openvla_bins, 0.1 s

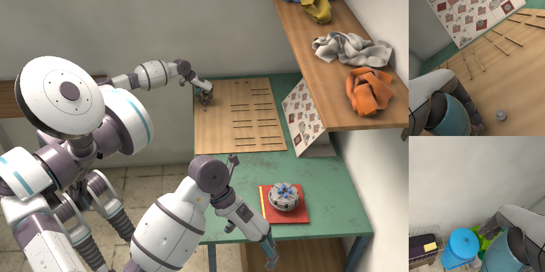R 120 286 982, 4 72 70, 75 44 -50, 119, tips 21 -14 152, 30 130 154, 6 130 155. L 2 -195 2091, 3 72 70, -100 5 0, 0, tips 21 -45 153, 24 -71 155, 9 -54 88. Base. Camera 1351, -4 -72 -69

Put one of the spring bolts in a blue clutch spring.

128 128 128 128 128 128 255 128 128 128 128 128 128 128 128 128 128 127 127 128 128 128 0 128 127 127 128 129 127 128 128 127 128 128 128
